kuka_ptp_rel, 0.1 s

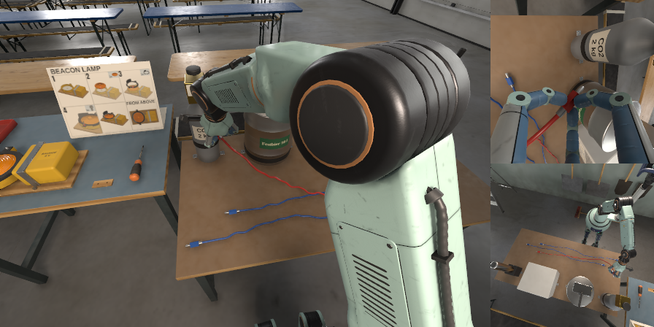R joints -22 22 87 -22 38 74, 599 192 301, 47 -1 -88, 70 -61 37, 14, tips 0 -17 133, 10 6 131, -14 9 133. Torso joints 248. Base. Head -10 48. Camera 52 196 755, 66 -12 -74, -17 -98 0

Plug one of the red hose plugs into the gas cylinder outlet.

PTP_REL {A1 -1.28, A2 -0.69, A3 0.26, A4 -3.72, A5 -0.65, A6 7.13}
GRIP(0.0)
SET_index({index_x -1.6, index_y -1.1, index_z -0.7})
SET_middle({middle_x 1.0, middle_y -0.5, middle_z -1.0})
